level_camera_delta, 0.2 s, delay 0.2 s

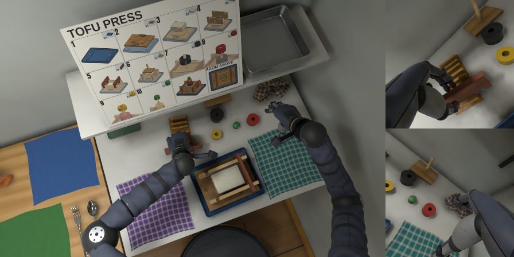R 303 1005 328, 0 100 0, -33 0 94, 96, tips 15 -12 123, 21 106 124, 4 106 125, -13 107 122, -28 104 102. L -27 1108 270, 0 100 0, 19 0 -98, 25, tips 15 -27 124, 24 -67 126, 7 -67 126, -10 -40 66, -22 -39 59. Base. Camera 1180, 1 96 30, 100 -1 0

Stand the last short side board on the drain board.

R500500500 L500500500500500500489t500495500i500506500m500506500r500500500l500500500
